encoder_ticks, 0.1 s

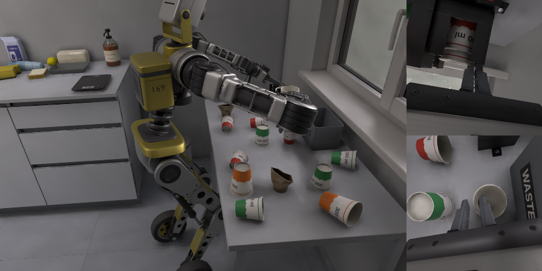R joints 74 63 -96 114 -94 44 -28, 419 -166 806, 20 49 -85, 96 -27 7, 20. L joints 79 48 -100 95 -155 26 -113, 617 167 861, 79 -34 -51, 39 92 -1, 4. Torso joints 353. Base. Camera -296 -1024 1431, 33 79 -51, 92 -40 -4
2892,2765,959,3343,981,2553,1726,20,2943,2595,906,3126,280,2349,766,4,353,0,0,2048

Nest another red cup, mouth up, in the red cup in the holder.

2891,2764,958,3342,980,2552,1726,0,2943,2595,906,3126,280,2349,766,14,353,0,0,2048
